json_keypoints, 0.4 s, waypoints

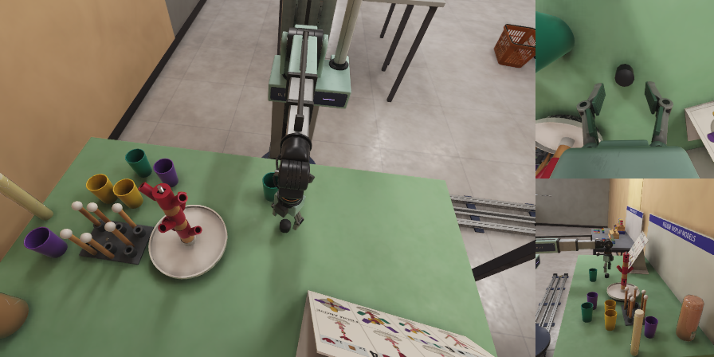R 738 6 71, 1 0 -100, 51 86 0, 65. Base. Camera 1118 -15 815, -57 -6 -82, -13 99 2
{"arm": {"points": [737.5, 6.5, 191.2, 716.9, -30.2, 71.0, 759.8, 43.0, 71.3]}, "base": [0.0, 0.0, 0.000]}

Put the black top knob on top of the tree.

{"arm": {"points": [738.6, 6.5, 141.7, 716.6, -29.5, 21.6, 759.5, 43.7, 21.8]}, "base": [0.0, 0.1, 0.000]}
